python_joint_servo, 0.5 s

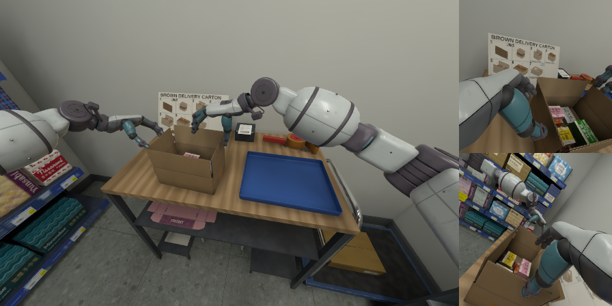R joints 101 39 -65 102 96 -51 -18, 735 41 228, 10 34 -94, 27 90 35, 106, tips 21 -5 154, 30 121 155, 6 122 155. L joints 106 64 -80 87 124 -46 8, 804 291 175, -17 -68 -71, -97 24 0, 82, tips 21 -6 153, 30 -109 154, 5 -109 154. Torso joints 430. Base. Camera 225 -5 536, 79 -4 -61, -6 -100 0
right.servo_j([1.764, 0.684, -1.126, 1.788, 1.672, -0.890, -0.314])
right.gripper.move(0.106)
right.move_thumb(0.021, -0.005, 0.154)
right.move_index(0.030, 0.121, 0.155)
right.move_middle(0.006, 0.122, 0.155)
left.servo_j([1.846, 1.114, -1.391, 1.523, 2.172, -0.809, 0.140])
left.gripper.move(0.082)
left.move_thumb(0.021, -0.006, 0.153)
left.move_index(0.030, -0.109, 0.154)
left.move_middle(0.005, -0.109, 0.154)
torso.move(0.430)
base.move(0.000, 0.000, 0.000)

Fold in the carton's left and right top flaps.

right.servo_j([1.723, 0.694, -1.133, 1.781, 1.675, -0.855, -0.358])
left.servo_j([1.846, 1.112, -1.391, 1.521, 2.172, -0.809, 0.139])
left.gripper.move(0.083)
left.move_middle(0.005, -0.110, 0.154)
